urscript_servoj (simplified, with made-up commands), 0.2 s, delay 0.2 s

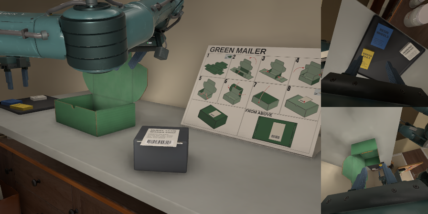R joints 82 64 -68 91 127 -83 -61, 471 -237 1085, -1 71 -70, -100 -1 1, 44. L joints 97 73 -101 93 93 -86 -51, 449 438 954, 1 -2 -100, 94 34 0, 66. Torso joints 395. Base. Camera -47 -865 1159, 70 67 -23, 69 -72 0
right: servoj([1.4264, 1.1098, -1.1865, 1.5954, 2.2154, -1.4441, -1.0594])
right: rq_move(153)
left: servoj([1.6980, 1.2812, -1.7542, 1.6193, 1.6163, -1.4924, -0.8927])
left: rq_move(102)
set_torso([0.395])
set_base([0.000, 0.000, 0.0000])

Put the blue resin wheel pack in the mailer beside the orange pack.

right: servoj([1.4209, 1.1113, -1.1886, 1.5970, 2.2138, -1.4393, -1.0640])
left: servoj([1.6862, 1.3551, -1.7752, 1.5037, 1.6051, -1.4681, -1.2249])
set_torso([0.398])
